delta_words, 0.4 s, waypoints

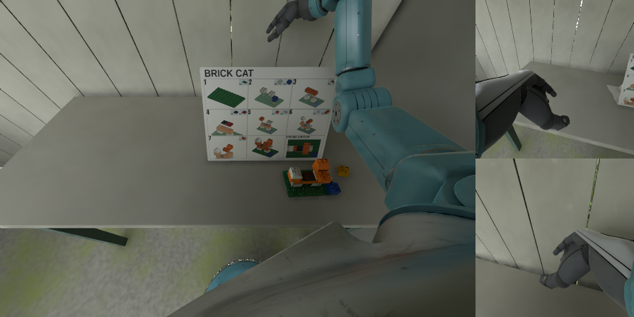R 106 182 629, -71 70 4, 3 -2 100, 34, tips 15 13 124, 15 81 125, 6 43 74. L -459 257 67, 61 70 36, 50 0 -86, 34, tips 15 -13 124, 15 -80 125, 6 -44 74. Base. Camera 486, 0 81 58, 100 0 0

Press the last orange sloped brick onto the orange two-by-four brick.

R right 113 down 89 away 27 tipnear 1 ccw 2 tipright 3 open 1t500500500m500500500 L right 0 open 1t500501500i500499500m500500500 B500500500
